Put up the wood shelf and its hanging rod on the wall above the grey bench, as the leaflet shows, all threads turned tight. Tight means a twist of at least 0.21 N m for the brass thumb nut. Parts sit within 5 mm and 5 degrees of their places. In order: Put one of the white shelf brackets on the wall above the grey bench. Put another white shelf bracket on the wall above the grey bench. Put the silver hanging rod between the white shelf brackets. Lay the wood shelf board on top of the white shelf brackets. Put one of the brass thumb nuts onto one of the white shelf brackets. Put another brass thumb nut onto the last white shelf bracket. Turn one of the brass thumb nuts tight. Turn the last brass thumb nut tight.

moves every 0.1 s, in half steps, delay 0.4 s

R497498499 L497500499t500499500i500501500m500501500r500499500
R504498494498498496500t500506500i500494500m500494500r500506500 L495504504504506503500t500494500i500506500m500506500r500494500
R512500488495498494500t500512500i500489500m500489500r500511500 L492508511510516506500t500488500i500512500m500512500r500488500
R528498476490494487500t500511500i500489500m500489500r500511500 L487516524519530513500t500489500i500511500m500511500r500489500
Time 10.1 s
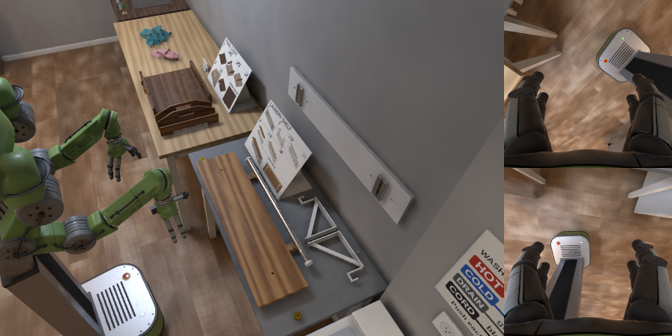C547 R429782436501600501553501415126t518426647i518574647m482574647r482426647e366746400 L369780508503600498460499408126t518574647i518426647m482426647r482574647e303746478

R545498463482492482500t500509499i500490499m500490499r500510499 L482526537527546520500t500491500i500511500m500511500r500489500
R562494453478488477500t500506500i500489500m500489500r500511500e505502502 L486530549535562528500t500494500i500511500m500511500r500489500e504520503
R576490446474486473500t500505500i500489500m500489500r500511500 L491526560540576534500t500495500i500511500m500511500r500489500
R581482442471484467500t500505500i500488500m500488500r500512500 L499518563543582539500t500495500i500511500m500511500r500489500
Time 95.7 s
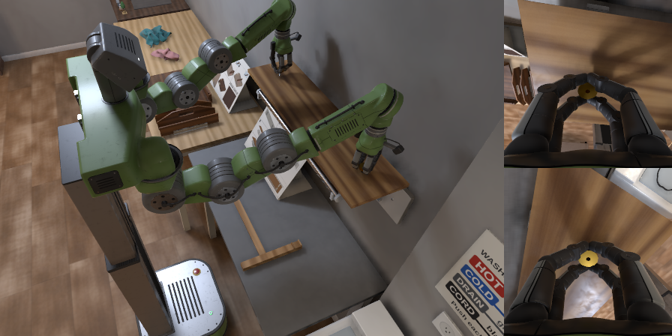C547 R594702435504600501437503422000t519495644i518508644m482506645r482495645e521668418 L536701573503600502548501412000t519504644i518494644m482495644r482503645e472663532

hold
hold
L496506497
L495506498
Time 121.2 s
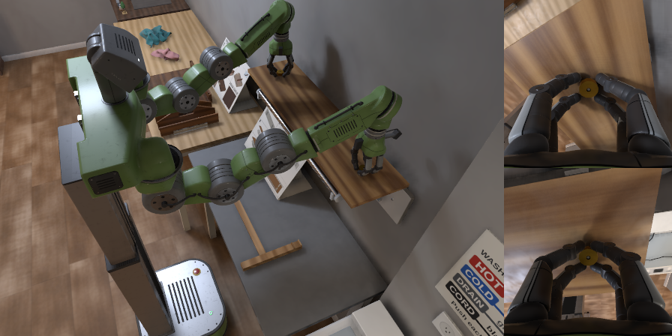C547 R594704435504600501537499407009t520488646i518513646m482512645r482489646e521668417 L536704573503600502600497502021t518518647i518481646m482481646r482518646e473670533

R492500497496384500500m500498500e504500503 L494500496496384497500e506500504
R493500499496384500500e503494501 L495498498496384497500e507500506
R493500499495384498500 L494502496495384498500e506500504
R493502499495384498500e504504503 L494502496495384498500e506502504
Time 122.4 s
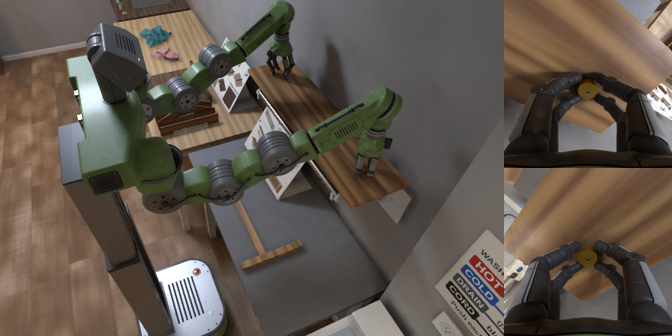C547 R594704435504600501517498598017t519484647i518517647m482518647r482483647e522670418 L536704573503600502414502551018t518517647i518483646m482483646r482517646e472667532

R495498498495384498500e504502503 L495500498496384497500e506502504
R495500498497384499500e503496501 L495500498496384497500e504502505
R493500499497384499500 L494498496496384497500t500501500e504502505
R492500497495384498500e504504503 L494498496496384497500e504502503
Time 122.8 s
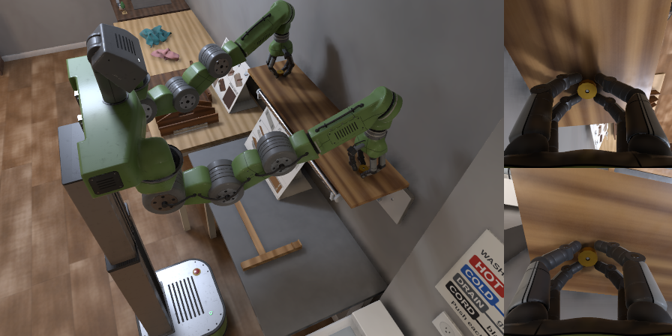C547 R594704435504600501436502577018t519483647i518517647m482518647r482483647e522671418 L536704573503600502405503468018t518517647i518483646m482483646r482517646e472667532

R494498496495384498500e501498502 L496500497496382497500e504504500
R495498498496384497500e503500501 L496500497496384497500e506502504
R495500498496384497500 L494500496496384497500e503496501
R495500498495384498500 L494498496496384497500e500490500
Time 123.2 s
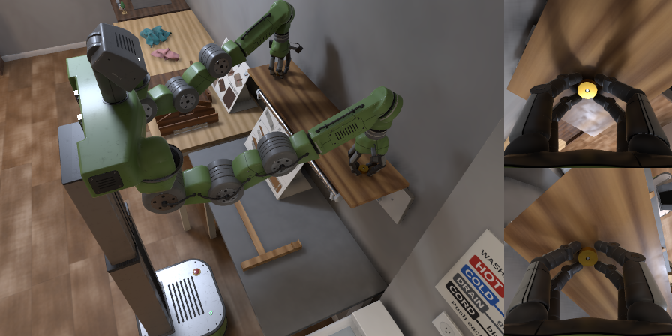C547 R594704435503600501400503501018t519483647i518517647m482518647r482483647e522671418 L536704573503600502463503407018t518517647i518483646m482483646r482517646e472667532

R495498498495390498500 L494500496497392499500e502492499
R495498498497432499500 L495500498499432498500
R493500499500476500500
L496500495500496500500
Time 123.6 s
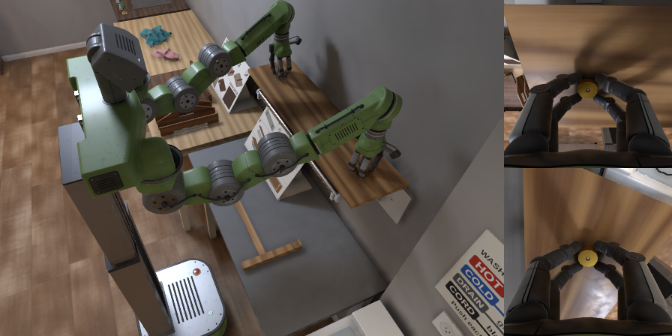C547 R594704435504600501426504432018t519483647i518517647m482517646r482483647e522672418 L536704573503600501538500407018t518517647i518483646m482483646r482517646e471667532

hold
hold
R494500496500504500500t500503500i500497500m500498500r500504500 L495500498500506500500t500497500i500502500m500502500r500498500
R494500496500512500500t500506500i500495500m500496500r500506500 L495498498500512500500t500495500i500505500m500505500r500496500
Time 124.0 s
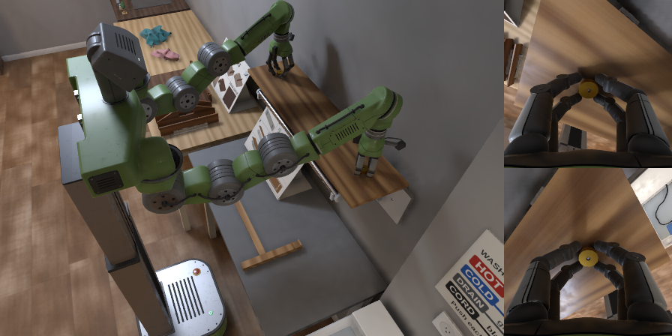C547 R594704435504600501471502404018t519483647i518517647m482517646r482483647e522672418 L536704573503600502579499439018t518517647i518483646m482483646r482517646e471665532

R495500498502530499500i500495500m500496500r500506500 L495498498502528499500t500495500r500495500
R495500498503550501500t500506500i500494500m500496500r500506500 L495498498502548499500t500495500i500505500m500505500r500495500
R495500498503578501500t500506500i500494500m500496500r500506500 L495500498503580501500t500495500i500505500m500505500r500495500e513526509
R494500496503604501500t500501500i500494500m500495500r500506500 L495500498504606503500t500499500i500501500m500505500r500495500
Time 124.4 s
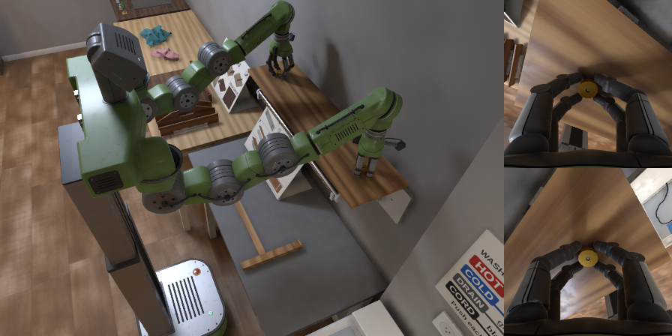C547 R594704435504600501468502405015t519485647i518516647m482516646r482485647e522672418 L536704573503600502577499437016t518516647i518484646m482484646r482516646e471665532

R492500497504616500500i500494500m500495500r500499500e496484500 L496500495504618503500t500501500i500499500m500505500r500495500
R494500496504620500500m500495500e500494500 L494500496504618503500m500505500r500495500e506510504
R495500498505620502500m500494499e507500501 L494500496503618501500t500499499i500502499m500501499r500498499e504502503
R496500500505620502500t500505498i500494498m500495498r500507498e507502501 L495500498503620501500t500494498i500510496m500508496r500492496e504500503
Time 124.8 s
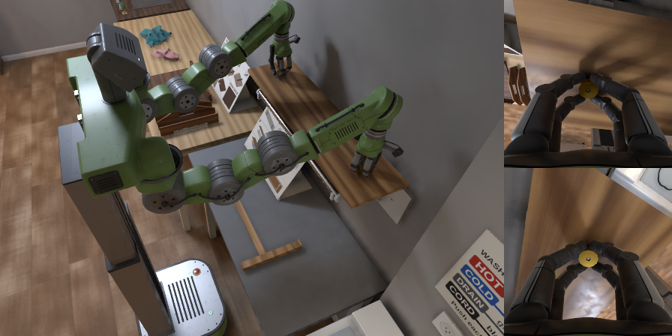C547 R594704435504600501429503429001t519492647i518509647m482512647r482493647e522670417 L536704573503600502541500409004t519509647i518489647m482490647r482511647e472668533

R497500499504618500500t500511496i500487494m500489494r500515494e505502502 L496500497505620502500t499489495i500518492m500515492r500485492e503500501
R496500497504618500500t500515493i500481489m500482490r500521489e505502502 L496500495505618502500t499486494i500520490m500519490r500481490e503500501
R495500498505620502500t500514493i500480489m500481490r500520489e504502500 L494498496504620503500i500518491
R495498498505620502500t499514493m500481490e506500499 L494498496504620503500e504500505
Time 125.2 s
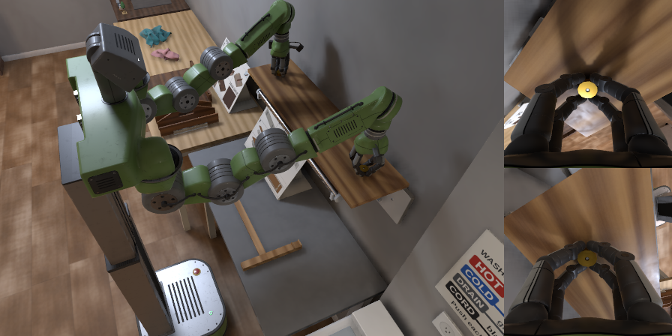C547 R594704435503600501401503511000t519489647i518506647m482508647r482491647e520668417 L536704573503600501455503411005t519510646i518488647m482492647r482508647e473670533

R495498498504620500500r500519490e507502501 L494498496505618502500e503496501
R494498496504620500500e504502500 L494498496505618502500
R495498498506620499500r500520490e504502500 L494498496504620503500e504500505
R495498498504620500500m500482491e506502499 L494498496504620503500e504494503
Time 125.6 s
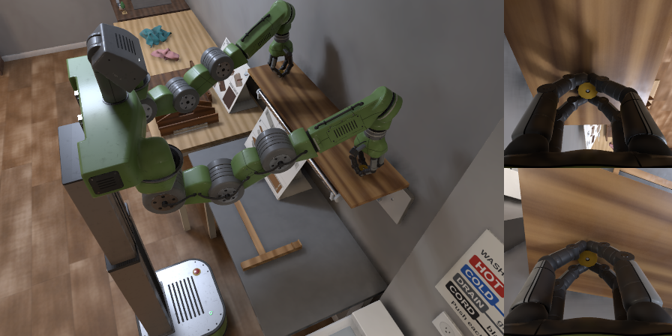C547 R594704435503600501446501584000t519493646i518504646m482507646r482495646e521668417 L536705573503600502402503479000t519505645i518493645m482495645r482506646e473671533

R495498498504620500500m500481490e507502501 L492498497504620503500e504496503
R495498498504620500500e503504501 L494498496504620503500e504500503
R494498496504620500500e504502500 L494498496504620500500e504502503
R495498498504620500500e504500500 L494498496504620500500
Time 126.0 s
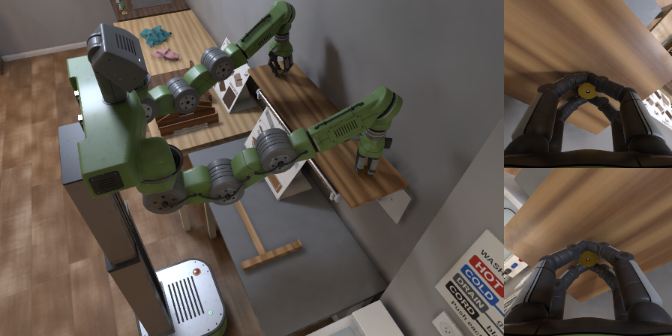C547 R594705435503600501532498595000t519494646i518503646m482507646r482495646e520668417 L536705573503600502422501563000t519504645i518493645m482495645r482506646e473671533

R493498499504620500500e504502500 L492498497505620502500e504500503
R493498499506618499500e504504500 L494498496504620503500e503492501
R493498499506618499500e503502501 L494498496504620503500e506498504
R493498499504620500500m500482491r500517491e505500502 L494498496505620502500e506502504
